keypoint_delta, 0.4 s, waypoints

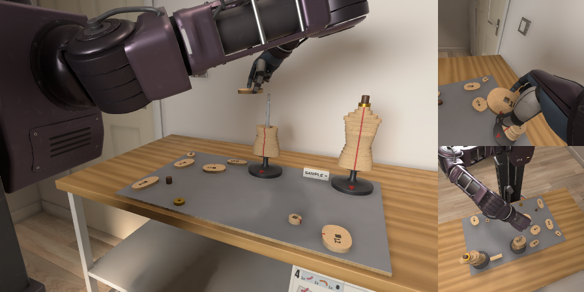R 93 79 772, -35 93 -7, -17 0 98, 33, tips 13 7 105, 12 68 105, 5 38 53, -9 35 47, -18 35 43. Base. Camera 360, 0 31 95, 100 1 0

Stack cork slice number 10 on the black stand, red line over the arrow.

R550491506479499561522499528t501515499i501487498m500500500r500499501l500500500 B500500500
